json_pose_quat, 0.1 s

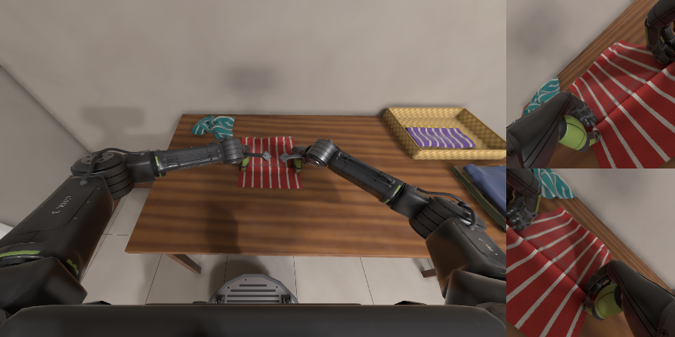R 555 -169 775, 0 0 -100, 99 11 0, 16, tips 14 30 124, 21 61 125, 4 61 125, -13 58 122, -28 59 109. L 562 33 775, 0 -1 -100, -99 14 0, 14, tips 15 -30 125, 21 -58 126, 4 -58 125, -13 -58 122, -28 -60 109. Base. Head 0 52. Camera 97 -1 1354, 62 0 -79, 0 -100 0
{"right": {"position": [0.555, -0.169, 0.775], "rotation": [0.000, -0.666, -0.746, -0.002], "gripper": 0.016, "thumb": [0.014, 0.030, 0.124], "index": [0.021, 0.061, 0.125], "middle": [0.004, 0.061, 0.125], "ring": [-0.013, 0.058, 0.122], "little": [-0.028, 0.059, 0.109]}, "left": {"position": [0.562, 0.033, 0.775], "rotation": [0.000, 0.657, -0.754, 0.003], "gripper": 0.014, "thumb": [0.015, -0.030, 0.125], "index": [0.021, -0.058, 0.126], "middle": [0.004, -0.058, 0.125], "ring": [-0.013, -0.058, 0.122], "little": [-0.028, -0.060, 0.109]}, "base": [0.000, 0.000, 0.000], "head": [0.000, 0.906]}

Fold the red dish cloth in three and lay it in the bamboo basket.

{"right": {"position": [0.555, -0.170, 0.771], "rotation": [0.001, -0.667, -0.745, -0.001], "gripper": 0.008, "thumb": [0.015, 0.033, 0.124], "index": [0.021, 0.056, 0.125], "middle": [0.004, 0.057, 0.125], "ring": [-0.013, 0.052, 0.122], "little": [-0.028, 0.054, 0.109]}, "left": {"position": [0.562, 0.034, 0.771], "rotation": [-0.001, 0.657, -0.753, 0.002], "gripper": 0.003, "thumb": [0.015, -0.036, 0.125], "index": [0.021, -0.052, 0.126], "middle": [0.004, -0.053, 0.125], "ring": [-0.013, -0.053, 0.122], "little": [-0.027, -0.055, 0.109]}, "head": [0.002, 0.905]}
